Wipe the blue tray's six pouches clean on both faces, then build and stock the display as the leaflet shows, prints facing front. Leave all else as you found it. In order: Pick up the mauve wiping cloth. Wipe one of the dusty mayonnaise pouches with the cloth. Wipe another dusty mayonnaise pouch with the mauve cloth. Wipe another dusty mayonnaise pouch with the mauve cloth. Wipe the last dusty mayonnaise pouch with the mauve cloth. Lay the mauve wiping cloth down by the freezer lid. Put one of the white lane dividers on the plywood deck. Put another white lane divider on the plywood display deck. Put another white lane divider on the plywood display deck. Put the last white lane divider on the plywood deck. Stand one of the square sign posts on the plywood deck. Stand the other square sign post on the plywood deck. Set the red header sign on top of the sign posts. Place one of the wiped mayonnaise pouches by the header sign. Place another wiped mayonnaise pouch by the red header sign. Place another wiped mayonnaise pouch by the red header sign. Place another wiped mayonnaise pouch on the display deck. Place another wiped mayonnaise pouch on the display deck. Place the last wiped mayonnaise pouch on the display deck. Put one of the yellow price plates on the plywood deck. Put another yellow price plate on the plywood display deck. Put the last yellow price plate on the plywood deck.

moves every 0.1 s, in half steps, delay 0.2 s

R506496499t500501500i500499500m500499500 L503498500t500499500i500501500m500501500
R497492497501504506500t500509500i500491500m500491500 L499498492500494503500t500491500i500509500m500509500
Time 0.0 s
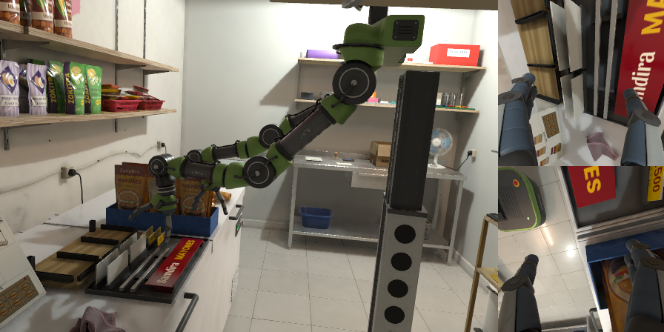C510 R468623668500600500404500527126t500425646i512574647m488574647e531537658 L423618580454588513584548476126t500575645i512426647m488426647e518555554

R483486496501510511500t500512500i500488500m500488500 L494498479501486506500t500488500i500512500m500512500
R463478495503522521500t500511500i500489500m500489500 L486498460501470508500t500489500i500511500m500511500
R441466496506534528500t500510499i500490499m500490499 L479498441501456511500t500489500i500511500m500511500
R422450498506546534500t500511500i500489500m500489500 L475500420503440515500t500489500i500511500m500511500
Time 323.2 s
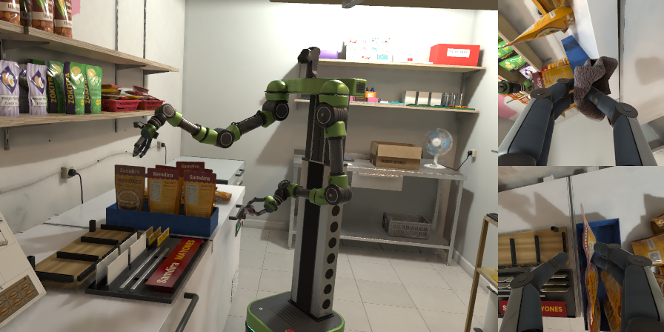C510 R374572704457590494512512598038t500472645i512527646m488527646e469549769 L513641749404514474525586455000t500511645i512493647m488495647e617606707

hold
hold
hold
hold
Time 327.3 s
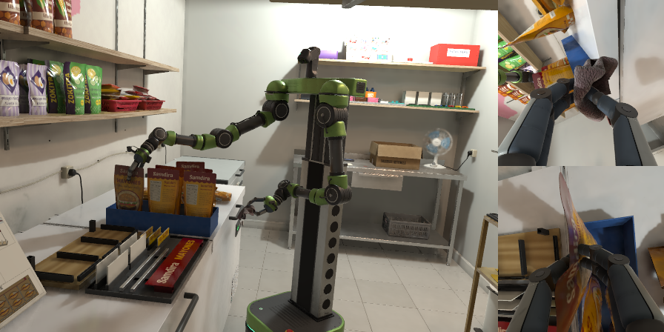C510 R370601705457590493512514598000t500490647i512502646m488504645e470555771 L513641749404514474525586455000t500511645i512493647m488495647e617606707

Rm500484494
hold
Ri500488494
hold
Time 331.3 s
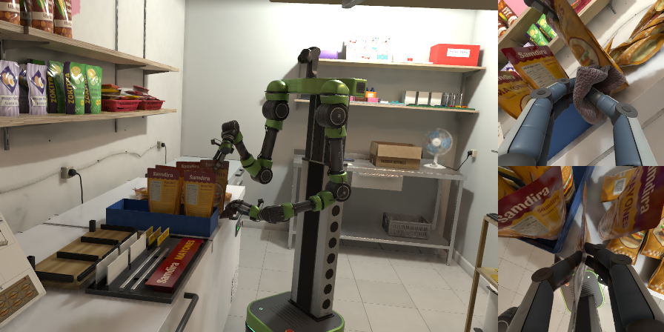C510 R467593752461591483459500591000t500497644i512510649m488510650e530607807 L494635733407479532507573568000t500511645i512493647m488494647e622607729

R507500504500472500500
R504494501500484500500
Rt500514492
hold
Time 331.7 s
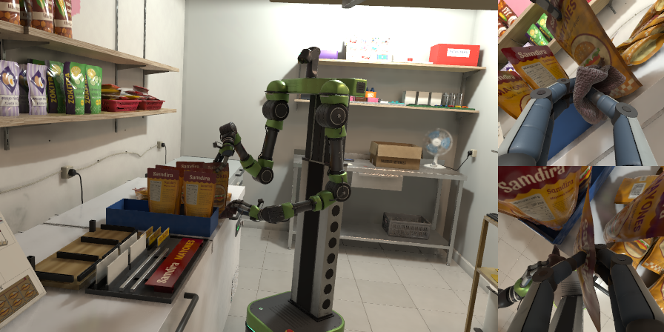C510 R468595753465591476444500583000t500502641i512513650m488512651e530607808 L494635733407480532507573568000t500511645i512493647m488494647e622607729

hold
hold
Rt500513494
hold
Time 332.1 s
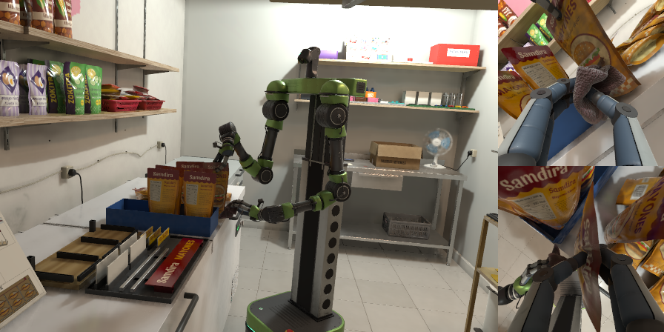C510 R469595753465591476443500582000t500502641i512512650m488512651e530607808 L494635733407479532507573568000t500511645i512493647m488494647e622607729

hold
Rt500515492
hold
hold
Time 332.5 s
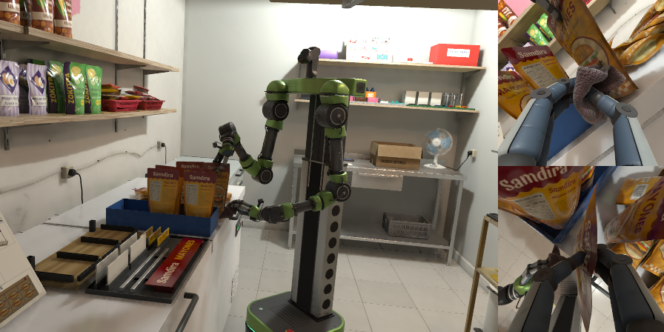C510 R469595753465591476443500582000t500500643i512512650m488512651e530607808 L494635733407480532507573568000t500511645i512493647m488494647e622607729

hold
hold
hold
hold
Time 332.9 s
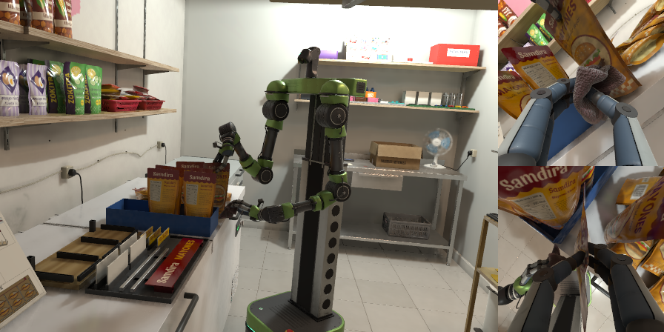C510 R469595753465591476443500582000t500500643i512512650m488512651e530607808 L494635733407480532507573568000t500511645i512493647m488494647e622607729

hold
hold
hold
hold
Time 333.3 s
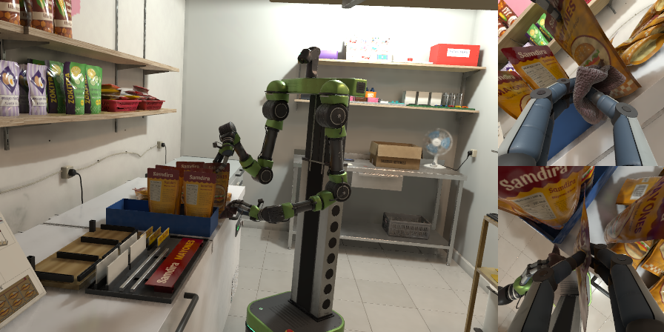C510 R469595753465591476443500582000t500499644i512512650m488511650e530607808 L494635733407480532507573568000t500511645i512493647m488494647e622607729

hold
hold
hold
Rt500517490
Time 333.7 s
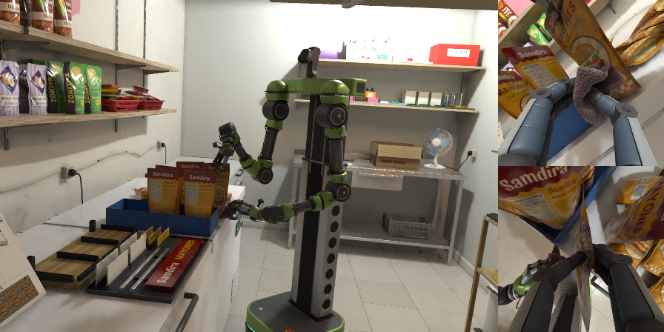C510 R469595753465591476443500582000t500499644i512511650m488511650e530607808 L494635733407480532507573568000t500511645i512493647m488494647e622607729

hold
hold
hold
hold
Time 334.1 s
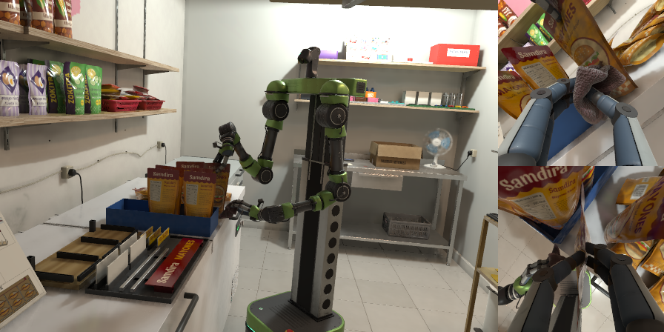C510 R469595753466591476443500582000t500498645i512511649m488510650e530607808 L494635733407480532507573568000t500511645i512493647m488494647e622607729

hold
hold
hold
hold
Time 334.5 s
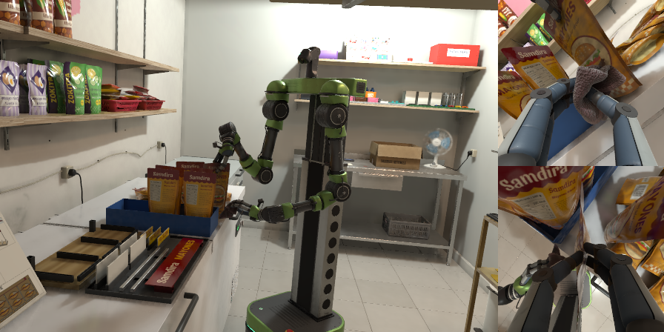C510 R469595753465591476443500582000t500498644i512511649m488511650e530607808 L494635733407480532507573568000t500511645i512493647m488494647e622607729

hold
hold
hold
hold
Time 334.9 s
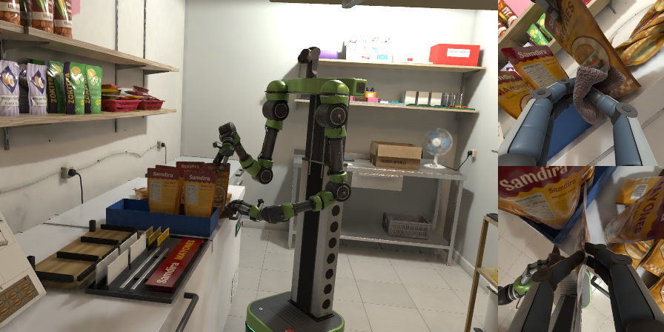C510 R469595753465591476443500582000t500498644i512511649m488511650e530607808 L494635733407480532507573568000t500511645i512493647m488494647e622607729

hold
hold
hold
hold
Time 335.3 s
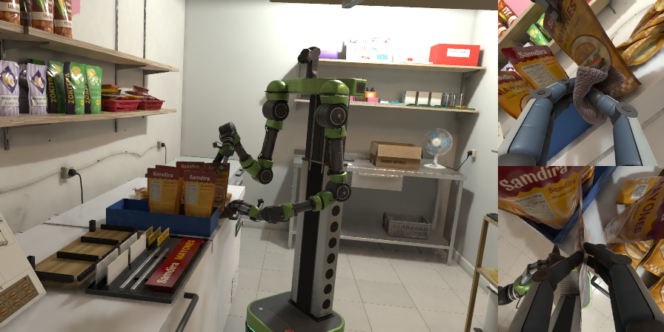C510 R469595753465591476443500582000t500497645i512510649m488511650e530607808 L494635733407480532507573568000t500511645i512493647m488494647e622607729

hold
hold
hold
hold
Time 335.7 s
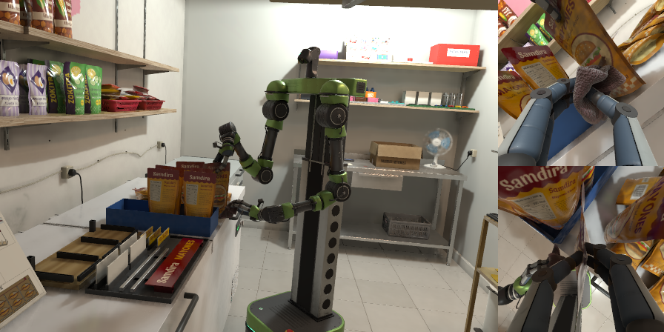C510 R469595753465591476443500582000t500497645i512510649m488511650e530607808 L494635733407480532507573568000t500511645i512493647m488494647e622607729

hold
R503496503 L485508506503504505500
R503500503 L466518513506506508500
R503504503 L443530523510510513500
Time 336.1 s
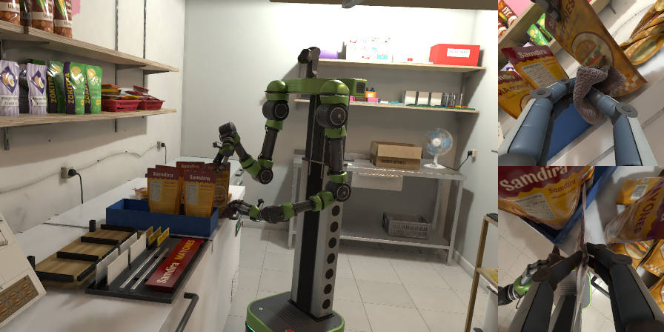C510 R469595753465591476443500582000t500498644i512511649m488511650e530607808 L493635733408479532507573568000t500511645i512493647m488494647e622607729

R503506500 L427536528511512515500
L426530530510512513500
L433518531508510509500
L447504529503510505500
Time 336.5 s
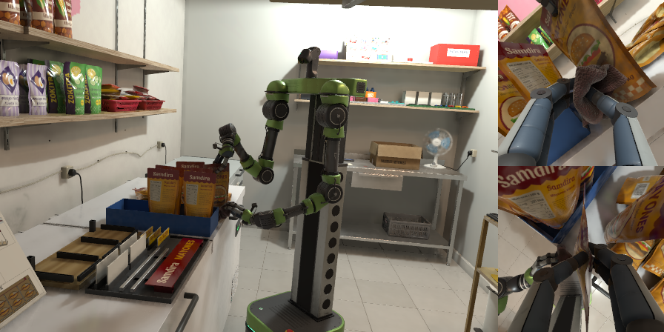C510 R468597753465591476443500582000t500502642i512511650m488513651e532608809 L482641737412470536506569572000t500510644i512493648m488494647e607609723

Rt500513493 L457490527502510501500
L463458519500510500500
L469424513500512500500
L480390512500506500500
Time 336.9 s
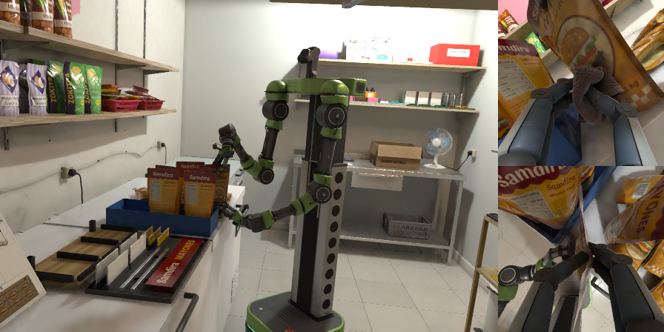C510 R468597753465591476443500582000t500502642i512512650m488512651e532608809 L474640741415467540508568573000t500510644i512493648m488494647e597608721

L496374517500498500500
L514398524500488500500
L528440529500482500500
L535510524502480501500
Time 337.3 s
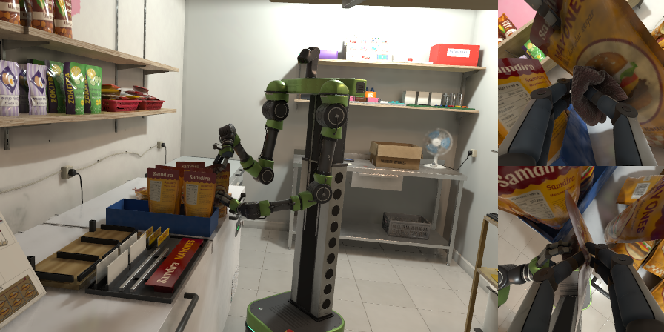C510 R468597753465591476443500582000t500500644i512511649m488512651e532608809 L471622744414468541509568573000t500510644i512493648m488494647e601609722

Rt500518489 L531570515502484501500
Ri500479490 L519616502502492501500
Rt500519489 L505630491500502500500
L488602483500512500500
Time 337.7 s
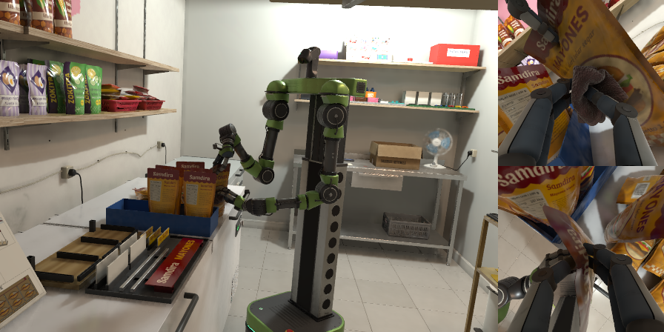C510 R469597753465591476443500582000t500498644i512509648m488510650e532608809 L476629747411467532502568573000t500510644i512493648m488494647e607609723

L478556477500518500500
L474484478500520500500
L476424485500518500500
R506492502 L486380499500508500500
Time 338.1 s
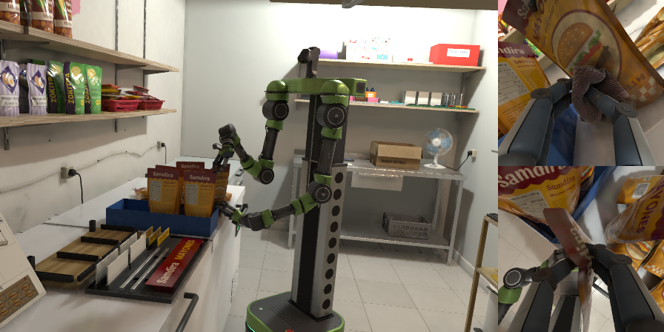C510 R468597753465591476443500582000t500498644i512508648m488510650e532608809 L473641744414467539507568573000t500510644i512493648m488494647e596608721

L497366513500498500500
L514394524500488500500
L527440527500482500500
L533510522502480501500
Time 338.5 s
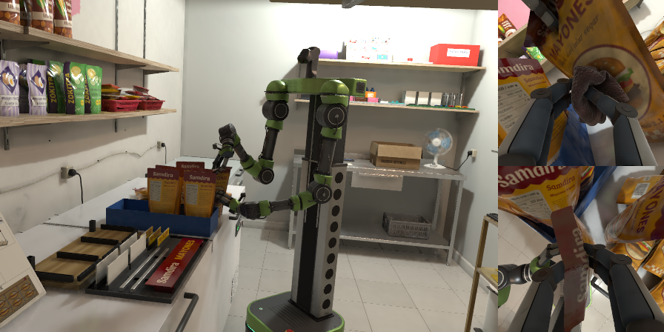C510 R468597753465591476443500582000t500498644i512508648m488510650e532608809 L471622744414468541509568572000t500510644i512493648m488494647e601609722

L531570515502484501500
L519616502502492501500
L505630491500502500500
L487602481500512500500
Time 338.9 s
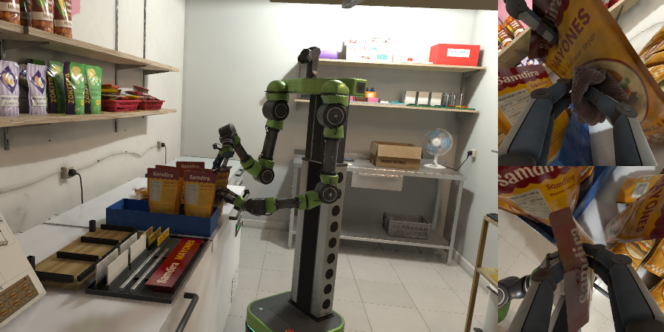C510 R469597753465591476443500582000t500497645i512507647m488510650e532608809 L476629747411468532502568573000t500510644i512493648m488494647e607609723

L478554477500518500500
L474482478500520500500
L477424487500516500500
L487380500
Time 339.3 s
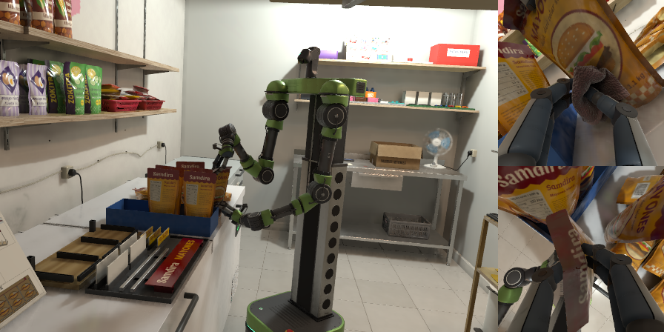C510 R468597753465591476443500582000t500497645i512507647m488510650e532608809 L473641744414467539508568573000t500510644i512493648m488494647e596608721

L500368513500498500500
L514394524500488500500
L525440526502482501500
L531510523502480501500
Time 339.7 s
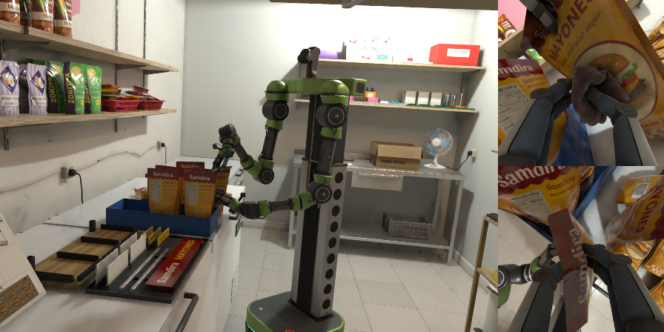C510 R468597753465591476443500582000t500497645i512507647m488510650e532608809 L471622745414468541509569572000t500510644i512493648m488494647e601609722

L530570514502484501500
L519616502
L505632491500502500500
L488602483500512500500
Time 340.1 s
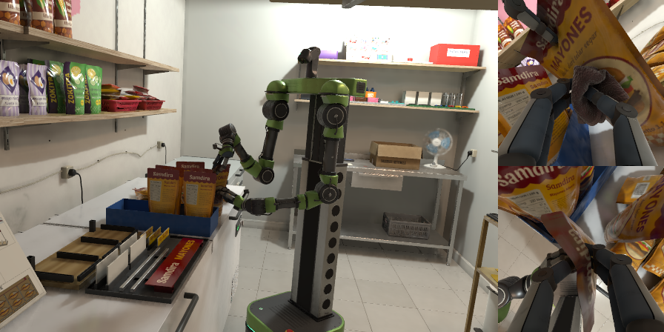C510 R469597753465591476443500582000t500497644i512508648m488510650e532608809 L475629747411467532502568573000t500510644i512493648m488494647e607609723

L478556477500518500500
L474484478501520498500
L477424487500518500500
L487380500500508500500
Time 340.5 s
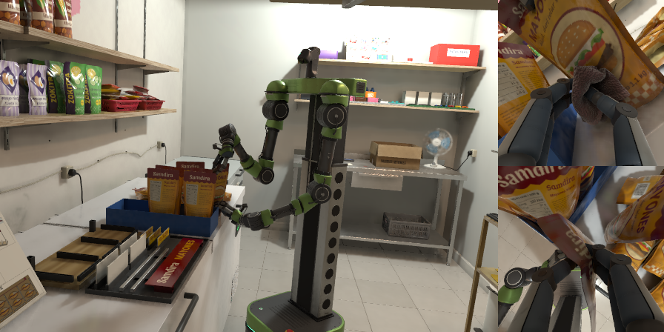C510 R468597753465591476443500582000t500497645i512507647m488510650e532608809 L472641744414467539507568573000t500510644i512493648m488494647e595608721

L500366513500498500500
L514394524500488500500
L524440528502482501500
L531510523502480501500
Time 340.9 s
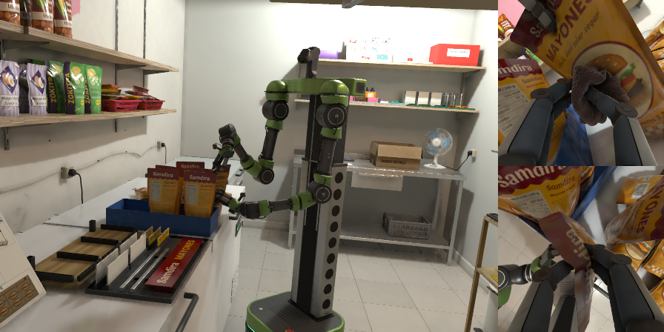C510 R468597753465591476443500582000t500497645i512507647m488510650e532608809 L471622745414468541509568572000t500510644i512493648m488494647e601609722

L528570513502484501500
L520616501
L505632491500502500500
L488604483500512500500
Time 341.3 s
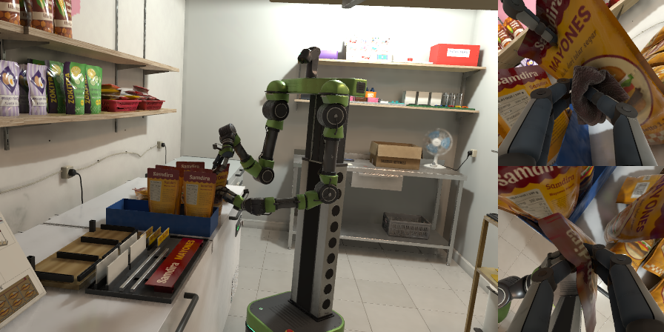C510 R469597753465591476443500582000t500498644i512507648m488510650e532608809 L475629748411467532502568573000t500510644i512493648m488494647e606609723

L478554479500518500500
L475484480500520500500
L479424488500518500500
L487380500500508500500
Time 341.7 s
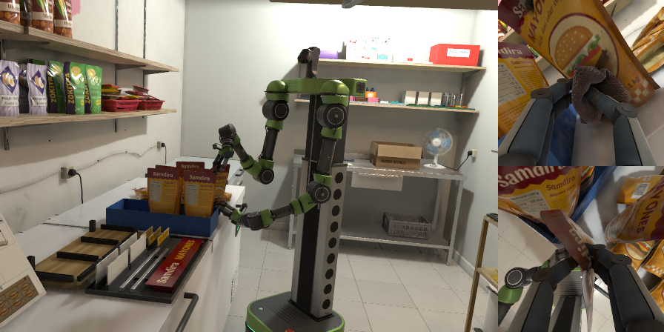C510 R468597753465591476443500582000t500498644i512510649m488511650e532608809 L472641745414467539508568573000t500510644i512493648m488494647e595608721

L498368512500498500500
L512394523500488500500
L522440526502482501500
L531510523502480501500
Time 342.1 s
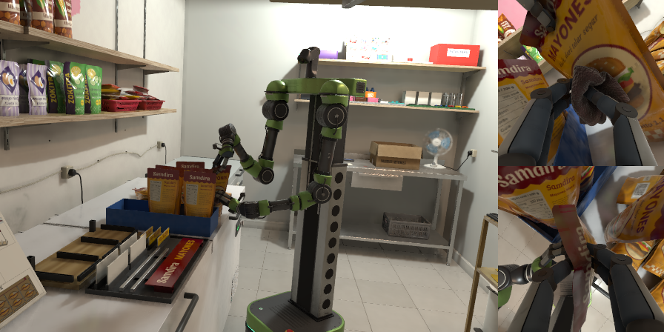C510 R468597753465591476443500582000t500498644i512510649m488511650e532608809 L471622746414468541509569572000t500510644i512493648m488494647e600609722

L528570513502484501500
L520616501
L506632492500502500500
L494602485500508500500
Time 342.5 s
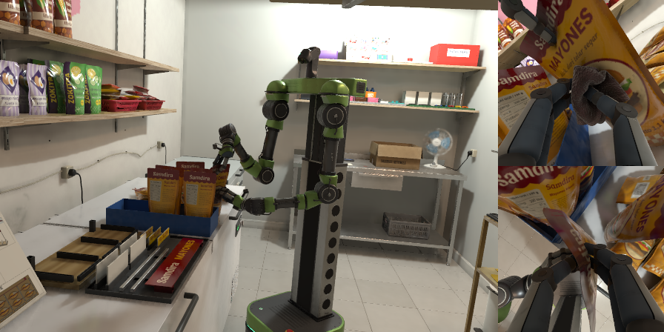C510 R469597753465591476443500582000t500498644i512510649m488511650e532608809 L475632748411467532502568573000t500510644i512493648m488494647e606609723

L491558482500512500500
L505518475
L527496468
L548482457500498497500
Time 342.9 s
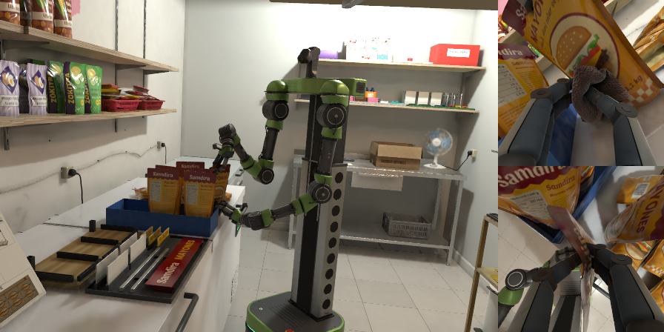C510 R468597753465591476443500582000t500498644i512510649m488512650e532608809 L473642745413467537505568573000t500510644i512493648m488494647e598608722

L566474451498494496500
L579470451495490491500
L585470456490488487500
L576472467489490485500
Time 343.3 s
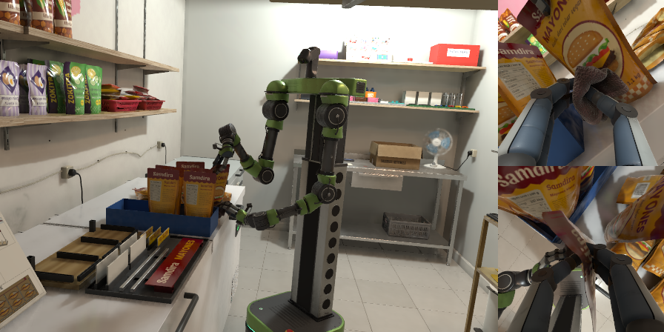C510 R469597753465591476443500582000t500498644i512510649m488511650e532608809 L483639738411470535506569572000t500510644i512493648m488494647e608609724

L560478477492492488500
L537486486495494493500
hold
hold
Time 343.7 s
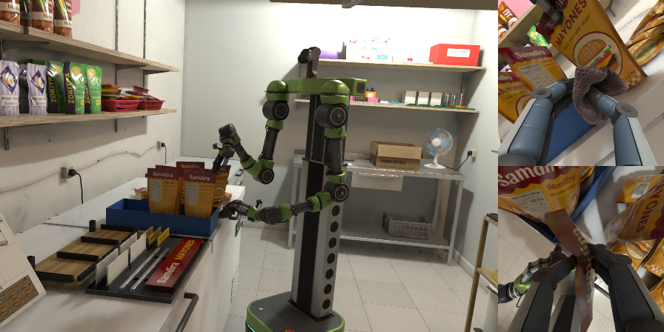C510 R469597753465591476443500582000t500497645i512510649m488511650e532608809 L493635733408479532507573568000t500510644i512493647m488494647e621607728

hold
hold
hold
hold
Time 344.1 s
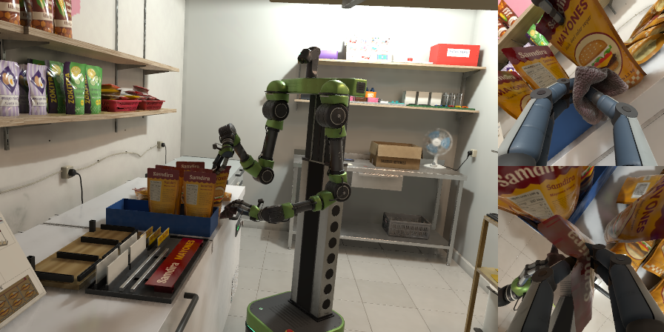C510 R468597753465591476443500582000t500497645i512508649m488511650e531608809 L494635732407479532507573568000t500510644i512493647m488494647e622607729

hold
hold
hold
hold
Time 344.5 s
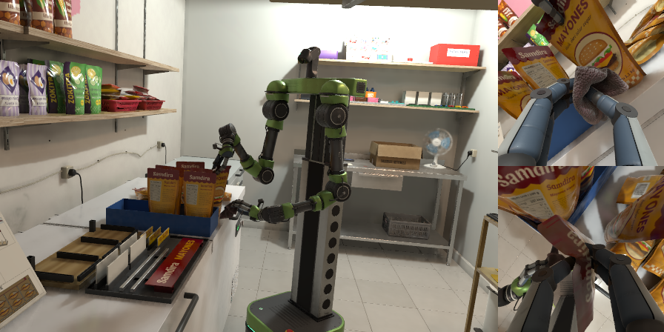C510 R468597753465591476443500582000t500497645i512508648m488511650e532608809 L494635733407479532507573568000t500510644i512493647m488494647e622607729

hold
hold
hold
hold
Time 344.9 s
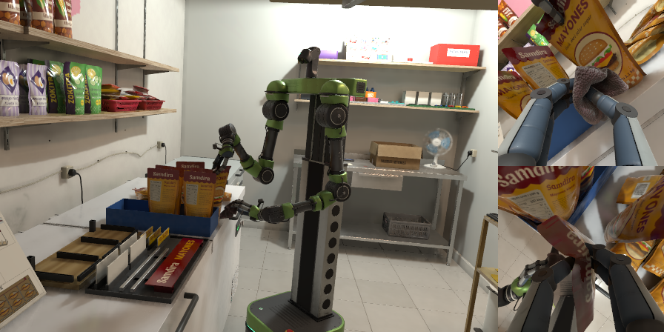C510 R468597753465591476443500582000t500498644i512509649m488511650e532608809 L494635733407479532507573568000t500510644i512493647m488494647e622607729

hold
hold
hold
hold
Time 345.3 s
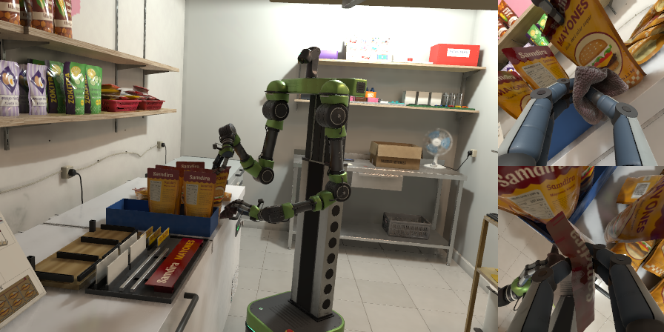C510 R468597753465591476443500582000t500498644i512510649m488510650e532608809 L494635733407479532507573568000t500510644i512493647m488494647e622607729

hold
hold
hold
hold
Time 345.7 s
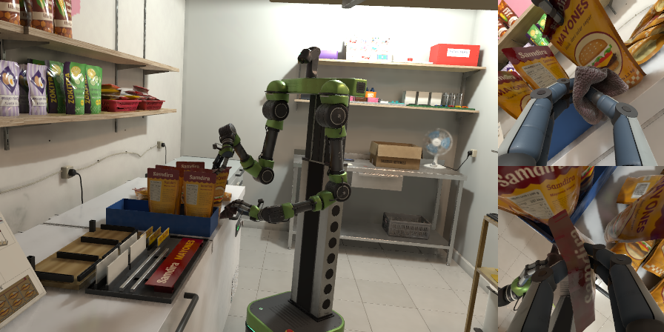C510 R468597753465591476443500582000t500497645i512508648m488510650e532608809 L494635733407479532507573568000t500510644i512493647m488494647e622607729

hold
R504490501500502500500 L508498512488496498500
R504486501500506500500 L515496523476492498500
R504482501500514500500 L523494535461488497500
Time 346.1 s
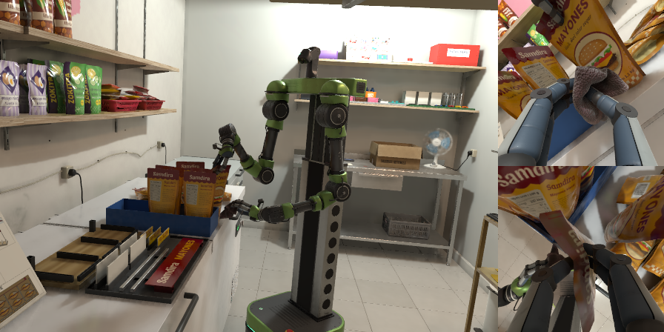C510 R468597753465591476443500582000t500497645i512507647m488510650e532608809 L494635733407480532507574567000t500510644i512493647m488494647e623607729

R506480499499522502500 L528492544451484496500
R506478499499534502500 L532490550444482495500
R506478499499542502500 L532488550441480496500
R506482499500546500500 L527488546443480500500
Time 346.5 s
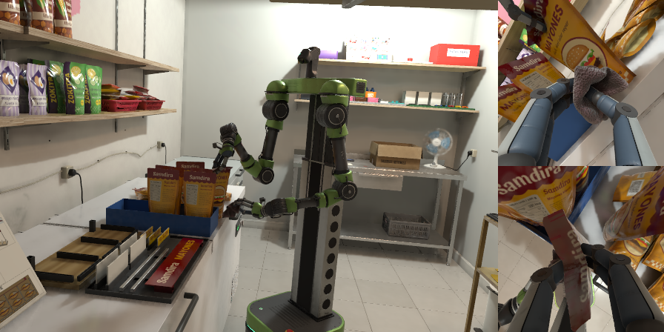C510 R468595753463591480453500588000t500495646i512506647m488509650e532608809 L498635739404490528505588547000t500511645i512493647m488494647e633604727

R504488498500548500500 L523488545449482502500
R504492498500548500500 L514490546452482507500
R504492498499548502500 L506494546455482510500
R504492498499550502500 L500496547456482516500
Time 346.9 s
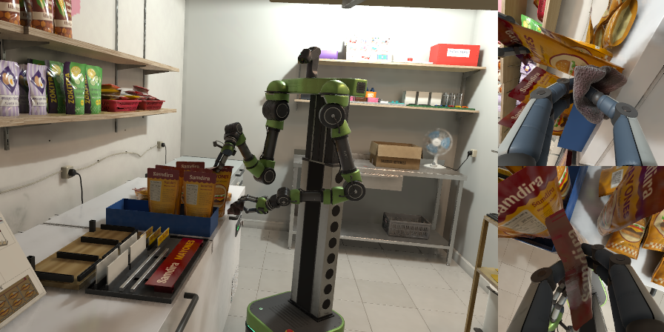C510 R469594752459591493481500598000t500494646i512507647m488509649e534608808 L501634748402498518501599515000t500511645i512493648m488494647e639602715

R504492498499552502500 L492498550455480520500
R504492498499558502500 L485500555451478525500
R504492498502560501500 L480498559450476529500
R503490500502562501500t500524486 L478498562449476530500
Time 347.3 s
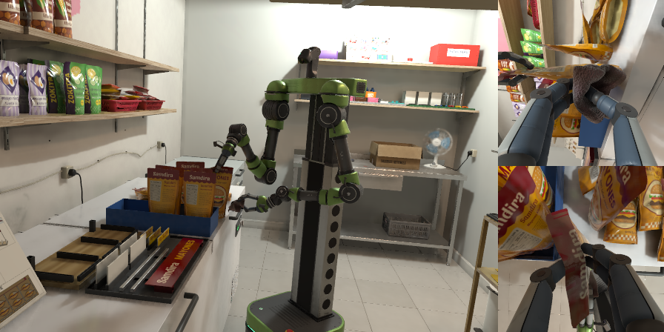C510 R469594752458591503508500600000t500492647i512508648m488509649e535608807 L500635755401493510492599492000t500511645i512492648m488494647e629604707

R503492500499562502500 L476498563448478532500
R503492500499562502500 L476500563449478530500
R503492497499560502500t500523487 L483500556457482527500
R503492497502556501500 L486500545467484522500
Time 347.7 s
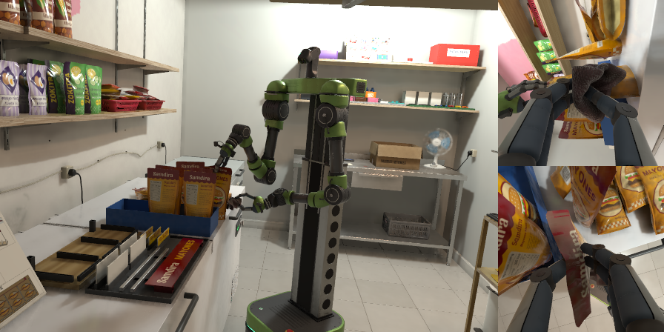C510 R468594752462591518543500590000t500495645i512507648m488510650e534607803 L496635765403477502478590462000t500510644i512492648m488494647e614608713

R503490497502548501500 L493500528479490513500
R504490498502538501500t500520489
R504490498499528502500
R506492499500518500500 L502498501497500500500
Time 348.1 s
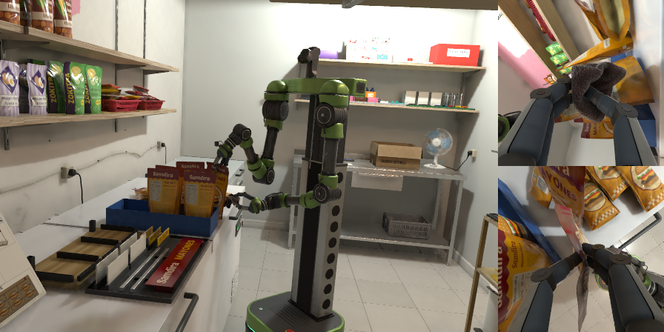C510 R468594752469591529567500574000t500497644i512508648m488511650e531606798 L494635771405468499473581447000t500510644i512492648m488494647e606609721

R504498501500510500500
R503504500
R503506500
hold
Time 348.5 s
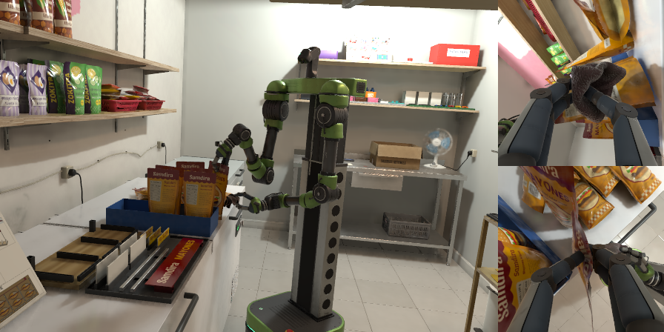C510 R468595752472591531573499569000t500498644i512508648m488512651e531606797 L494635771405468499473580447000t500510644i512492648m488494647e606609721

hold
hold
Rt500517491
hold
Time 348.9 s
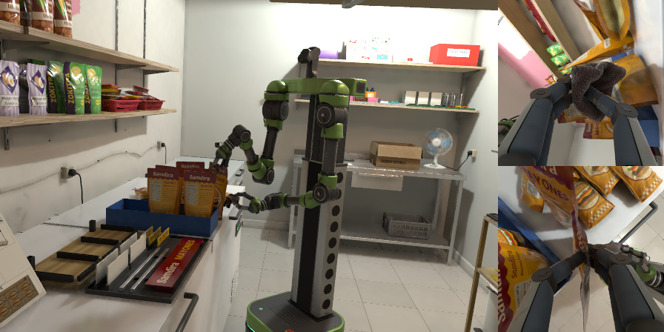C510 R468596752471591531573500569000t500499643i512509649m488513651e531606797 L494635771405468499473580447000t500510644i512492648m488494647e606609721

L504498501
hold
Rm500472486
hold
